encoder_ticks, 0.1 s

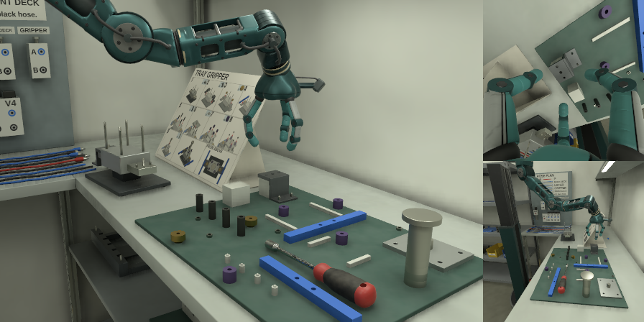R joints 38 44 56 32 -77 125, 559 -304 139, -1 0 -100, -96 -29 1, 78, tips 0 -47 153, 41 24 153, -41 24 152. Torso joints 805. Base. Camera -260 -924 361, 72 64 -26, 66 -75 0
2482,2547,2690,2416,1170,3465,78,0,-47,153,41,24,153,-41,24,152,805,0,0,2048

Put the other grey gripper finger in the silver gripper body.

2482,2542,2647,2425,1214,3435,78,0,-47,153,41,24,153,-41,23,152,805,0,0,2048
